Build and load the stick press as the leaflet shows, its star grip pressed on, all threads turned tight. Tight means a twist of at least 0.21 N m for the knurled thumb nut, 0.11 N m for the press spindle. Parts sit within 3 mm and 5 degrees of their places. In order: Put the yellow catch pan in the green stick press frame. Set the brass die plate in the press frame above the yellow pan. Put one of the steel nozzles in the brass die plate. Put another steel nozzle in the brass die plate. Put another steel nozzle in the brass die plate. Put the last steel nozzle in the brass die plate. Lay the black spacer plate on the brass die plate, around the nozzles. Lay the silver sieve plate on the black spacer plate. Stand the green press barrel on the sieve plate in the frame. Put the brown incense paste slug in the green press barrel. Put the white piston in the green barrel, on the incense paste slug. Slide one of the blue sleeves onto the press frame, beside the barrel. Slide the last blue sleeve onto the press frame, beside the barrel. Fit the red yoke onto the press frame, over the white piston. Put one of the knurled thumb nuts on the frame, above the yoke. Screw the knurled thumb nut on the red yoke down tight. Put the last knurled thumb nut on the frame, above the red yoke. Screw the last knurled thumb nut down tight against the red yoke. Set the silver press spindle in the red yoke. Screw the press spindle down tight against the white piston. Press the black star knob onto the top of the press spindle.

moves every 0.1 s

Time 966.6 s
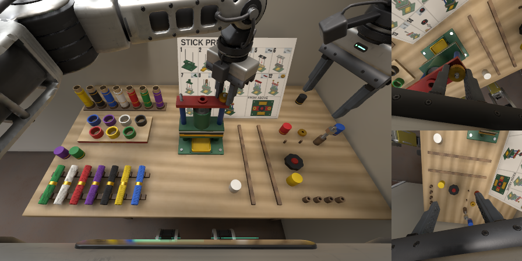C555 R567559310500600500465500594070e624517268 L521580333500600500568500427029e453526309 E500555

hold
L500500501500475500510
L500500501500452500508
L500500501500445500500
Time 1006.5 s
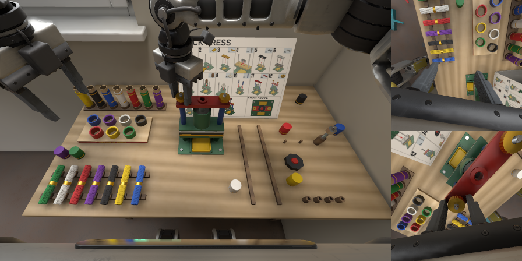C555 R491580333500600500583500445037e559518309 L437560308500600499533501594070e380520267 E500555

R500500500500445500500
R500501500500445500500
R500500501500445500500
R500500501500445501500
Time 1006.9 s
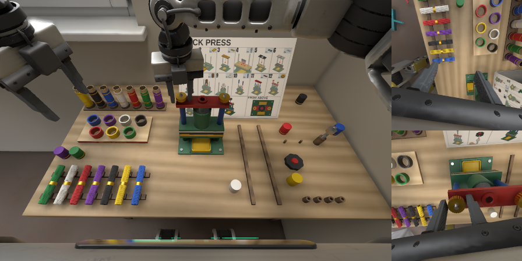C555 R491580333500600500597500526037e559520309 L437560308500600499533501594070e380520267 E500555

R500500500500445501500
R500500500500446500500
R500500500501446500500
R500500500500445500500
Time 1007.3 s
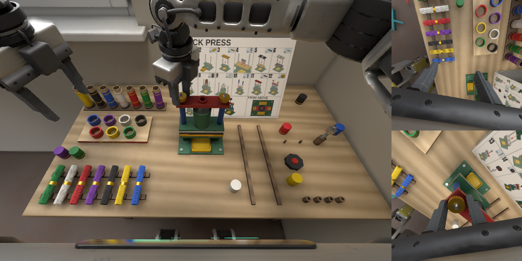C555 R491580333500600500546500589037e560521310 L437560308500600499533501594070e380520267 E500555

R500500500500445500500
R499500500500445500500
R500500500500445500500e499498500
R500500500500445500500
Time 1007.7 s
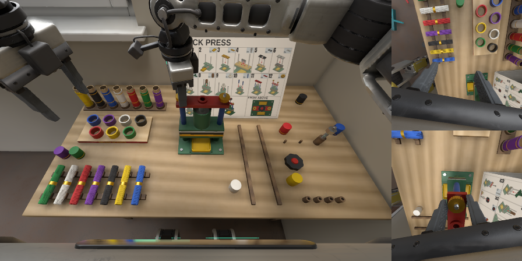C555 R491580333500600500465500594037e560522310 L437560308500600499533501594070e380520267 E500555

R500500500500445500500
R500500500500445500500
R500500500500446500500
R500500500500446500500
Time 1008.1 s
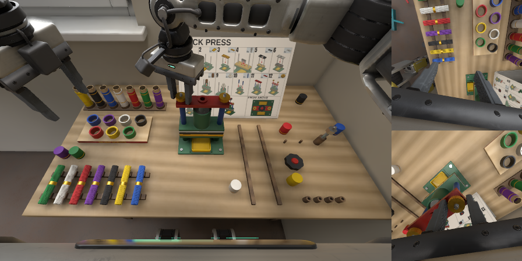C555 R491580333500600500407500536037e560522310 L437560308500600499533501594070e380520267 E500555

R500500500500445500500
R500500500500445500500
R500500500500453500481
R500500500500492500500
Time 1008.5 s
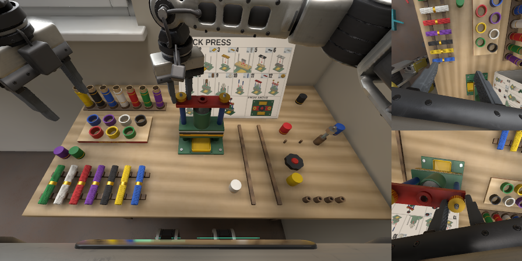C555 R491580333500600500409500459029e560523310 L437560308500600499533501594070e380520267 E500555

R500500500500533500500
R500500500500551500500
R500500500500555500500
R500500500500555500500
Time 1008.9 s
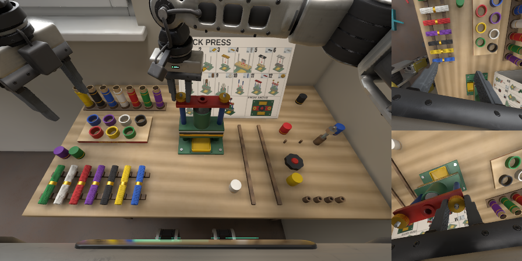C555 R491580333500600500403500522029e560523310 L437560308500600499533501594070e380520267 E500555

R500500500500555500500
R500500500500555500500
R500500500500555500500
R499500500500555500500e501495499
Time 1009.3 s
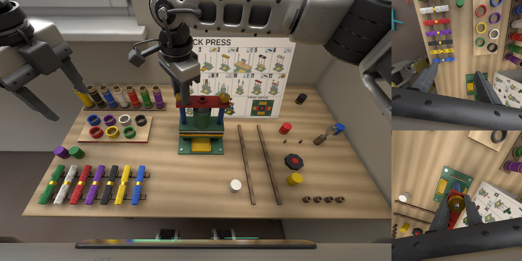C555 R492580333500600500452500587029e560522310 L437560308500600499533501594070e380520267 E500555

R499500500500555500500
R499500500500554500500
R499500500500554500500
R499500500500555500500
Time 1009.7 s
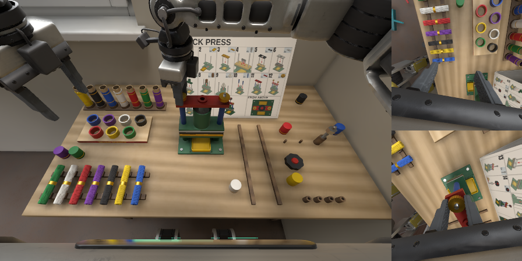C555 R491580333500600500532500595029e559521310 L437559308500600499533501594070e380519267 E500555

R499500500500555500500
R499500500500555500500
R500500500500555500500
R500501501500555500500
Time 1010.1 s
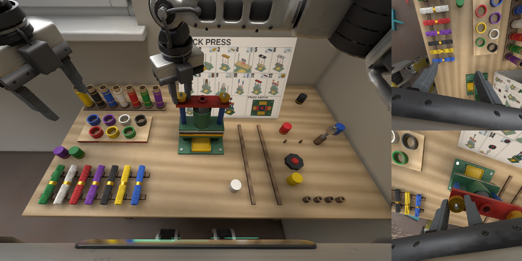C555 R491580333500600500592500539029e559520309 L437559308500600499533500594070e380520267 E500555

R500501501500555500500
R500501501500555500500
R500501501500555500500e500493499
R500501501500555500500
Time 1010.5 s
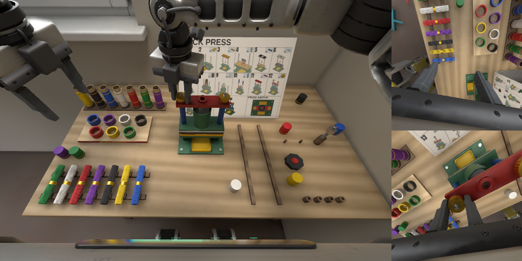C555 R491580333500600500591500458029e559518309 L437559308500600499533500594070e380520268 E500555

R500501501500555500500
R500501501500555500500
R500501500500551500500
R500501500500532500500
